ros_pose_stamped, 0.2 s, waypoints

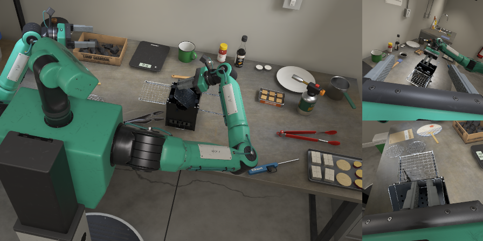R 596 -277 187, -1 87 -50, 100 2 1, 17. L 531 78 410, 38 -92 -11, -91 -40 12, 110. Camera -638 -423 1328, 67 7 -74, 18 -98 7
right_pose: {position: {x: 0.5959, y: -0.2773, z: 0.1869}, orientation: {x: -0.605, y: -0.619, z: -0.354, w: 0.353}}
right_gripper: {position: 0.0171}
left_pose: {position: {x: 0.5310, y: 0.0780, z: 0.4104}, orientation: {x: 0.645, y: -0.376, z: 0.532, w: 0.401}}
left_gripper: {position: 0.1100}

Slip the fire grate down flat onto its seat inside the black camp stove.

right_pose: {position: {x: 0.5957, y: -0.2801, z: 0.1621}, orientation: {x: -0.614, y: -0.627, z: -0.340, w: 0.338}}
right_gripper: {position: 0.0000}
left_pose: {position: {x: 0.5313, y: 0.0781, z: 0.4102}, orientation: {x: 0.644, y: -0.376, z: 0.532, w: 0.401}}
